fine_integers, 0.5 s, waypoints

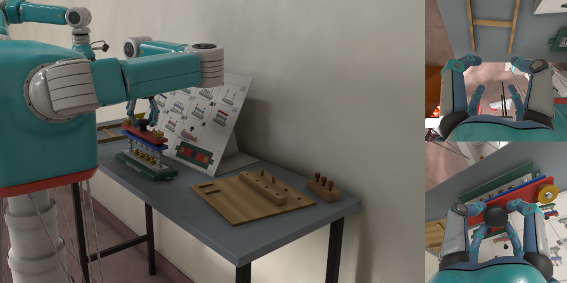R 353 7 146, 0 0 -100, 94 35 0, 49, tips 0 -31 123, 32 0 124, 0 31 123, -31 0 123. L 334 367 219, 0 -1 -100, 70 -71 0, 67, tips 0 40 123, 40 0 123, 0 -40 123, -41 0 123. Base. Camera -266 -1102 506, 59 74 -32, 78 -62 -1
35300,737,14575,-17955,-25753,43,4894,0,-3099,12321,3166,0,12370,0,3135,12333,-3132,0,12328,33378,36746,21875,29030,11878,-35,6725,0,4034,12274,4047,0,12270,0,-4032,12265,-4059,0,12274,0,0,0

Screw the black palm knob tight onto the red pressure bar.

35232,800,14608,-2966,-31248,46,4737,0,-2904,12320,2871,0,12367,0,2890,12330,-2937,0,12325,33357,36777,21915,29152,11772,60,6697,0,4021,12275,4032,0,12272,0,-4104,12263,-4075,0,12277,41,-1,0
